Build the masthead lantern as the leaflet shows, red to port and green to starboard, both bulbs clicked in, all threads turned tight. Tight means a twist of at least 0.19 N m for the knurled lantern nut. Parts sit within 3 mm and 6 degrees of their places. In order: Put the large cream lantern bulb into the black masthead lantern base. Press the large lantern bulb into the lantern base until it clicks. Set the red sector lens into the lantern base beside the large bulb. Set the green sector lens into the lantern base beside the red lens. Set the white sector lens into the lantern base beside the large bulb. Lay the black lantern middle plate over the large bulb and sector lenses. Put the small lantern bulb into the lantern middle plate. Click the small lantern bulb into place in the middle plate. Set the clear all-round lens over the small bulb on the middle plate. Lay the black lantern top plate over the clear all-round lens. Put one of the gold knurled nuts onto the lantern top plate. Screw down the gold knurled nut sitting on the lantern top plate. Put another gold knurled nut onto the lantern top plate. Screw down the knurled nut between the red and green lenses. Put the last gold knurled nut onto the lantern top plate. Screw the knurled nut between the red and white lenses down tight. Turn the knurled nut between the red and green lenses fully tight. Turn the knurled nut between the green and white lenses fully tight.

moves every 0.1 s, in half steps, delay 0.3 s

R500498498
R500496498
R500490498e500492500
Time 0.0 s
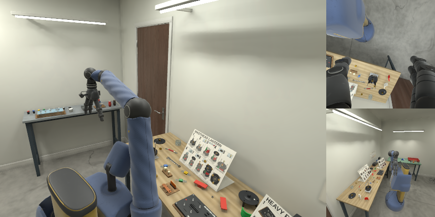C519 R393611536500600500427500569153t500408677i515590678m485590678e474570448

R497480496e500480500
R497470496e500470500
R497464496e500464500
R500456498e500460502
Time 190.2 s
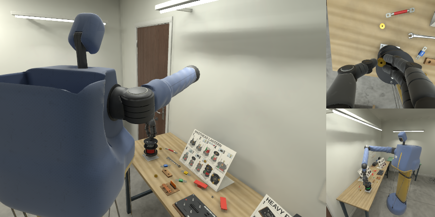C519 R478688616500600500546500411013t500481676i515517678m485516678e548546554

R497498496500600500500e515540493
R497498494500594500500e507522497
R497498494500592500500e504516499
R495498495500598500500
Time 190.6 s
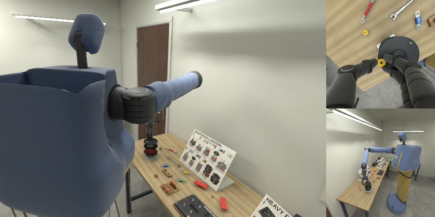C519 R479688616500600500472500404013t500481676i515516678m485516678e552554552

R495498495500602500500
R497498494502604500500e511540494
R495498497500602500500
R495496497500602502500e506532497
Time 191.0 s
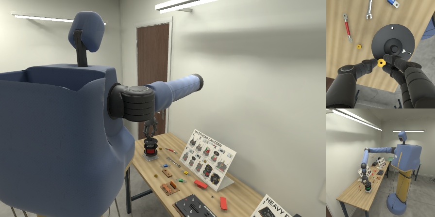C519 R479689616500600500417500444013t500480677i515516678m485516678e554558551

R495498497500602502500
R495498497500602500500
R495498497500602500500
R495498497500602500500e503532495
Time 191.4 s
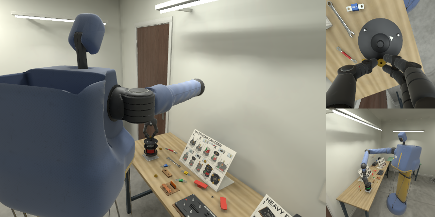C519 R479688616500600500401500514013t500481676i515516678m485516678e556564550

R495498497500602500500
R493498497500602500500
R496496499502600502500e503528495
R496498499502600502500
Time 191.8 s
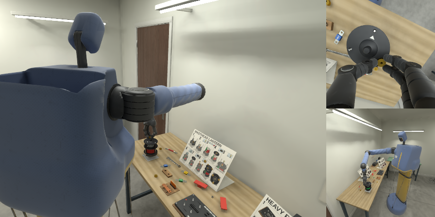C519 R479688615500600500436500577013t500481676i515516678m485516678e556571549

R496498499500598500500
R496498499500566500500
hold
hold
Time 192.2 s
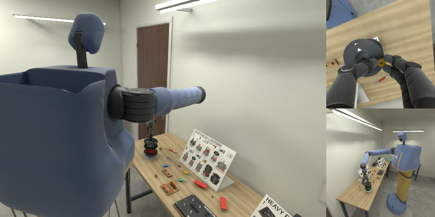C519 R478688615500600500503500600013t500481676i515517678m485516678e557577547

hold
R498494498500500500500t500505498i500497499m500497499e500484502
R498490498500494500500t500501500i500499500m500499500e497468507
R498488498500466500500t500499500i500501500m500501500e496454509
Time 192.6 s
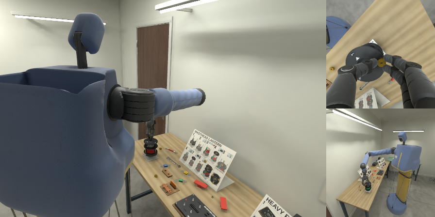C519 R478689615500600500523500597013t500481676i515517678m485516678e557578547

R498486498500434500500t500497500i500503500m500503500e497456507
R498488498500414500500t500497500i500504500m500504500
R498492498500406498500t500496500i500504500m500504500
R500492498500402498500i500504500m500504500e496474503
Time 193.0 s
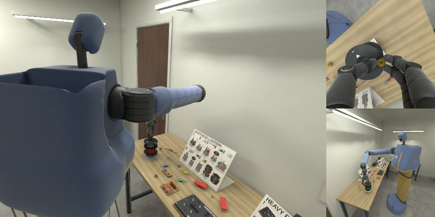C519 R478687615500600500499500600017t500479677i515518678m485518678e557569549

R500492500500400500500e493470507
R498496500500398500500e493472505
R498496498500398500500
R495500497500398500500
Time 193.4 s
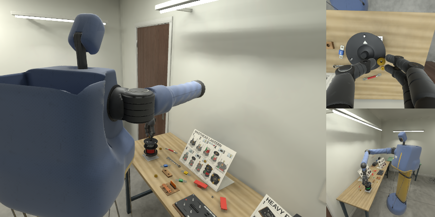C519 R479686615500600500436500576025t500475677i515523678m485523678e556564550

R498496500500398498500e491472508
R498496500500398498500e487464508
R498496498500400500500
R496496501500404500500
